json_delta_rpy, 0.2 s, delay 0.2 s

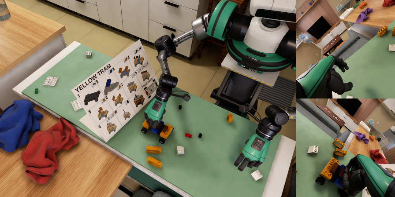R 579 -241 68, 1 0 -100, 100 1 1, 0, tips 18 37 106, 19 51 107, 7 43 74, -10 40 66, -21 39 59. L 578 138 145, 0 -1 -100, -100 6 0, 39, tips 15 -20 125, 24 -74 126, 6 -74 126, -10 -40 66, -21 -39 59. Base. Camera 1104 48 1017, -52 -34 -78, -54 84 0

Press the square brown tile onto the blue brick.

{"right": {"position": {"x": 0.0, "y": -0.1, "z": -6.3}, "thumb": {"thumb_x": -0.1, "thumb_y": 1.0, "thumb_z": 0.5}}}
